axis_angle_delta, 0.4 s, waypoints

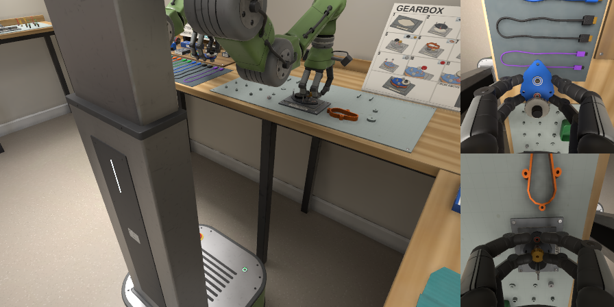R 414 -191 890, 0 0 -100, -100 1 0, 12, tips 18 -15 129, 18 12 129, -18 16 130, -18 -16 130. L 422 277 942, 0 0 -100, 100 -1 0, 42, tips 19 29 146, 18 -29 146, -18 -28 146, -18 28 146. Base. Camera -403 -536 1246, 63 54 -55, 64 -77 -2

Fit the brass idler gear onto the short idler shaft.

right position: 0.0 0.0 -0.6; gripper: 1.1; thumb: 0.0 0.0 0.0; index: 0.0 0.0 0.0; middle: 0.0 -0.3 -0.1; ring: 0.0 0.3 -0.1
left position: 0.0 0.0 0.0; gripper: 2.7; thumb: 0.0 -1.7 -0.5; index: 0.1 2.4 -0.8; middle: 0.1 2.1 -0.7; ring: 0.1 -2.1 -0.7
base: 0.0 0.0 0.0
